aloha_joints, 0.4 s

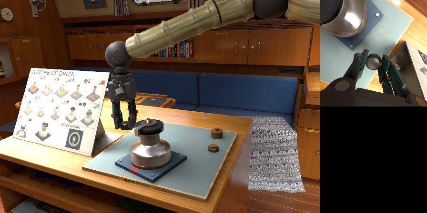R joints 107 16 48 59 -55 -70 -76, 974 -140 104, 0 0 -100, 96 27 0, 37. Torso joints 667. Base. Camera 446 522 435, 48 -82 -32, -87 -49 -5
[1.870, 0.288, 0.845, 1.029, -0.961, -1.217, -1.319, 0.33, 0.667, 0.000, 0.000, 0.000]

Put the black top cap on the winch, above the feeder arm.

[1.937, 0.347, 0.933, 1.159, -1.023, -1.281, -1.845, 0.24, 0.666, 0.000, 0.000, 0.000]
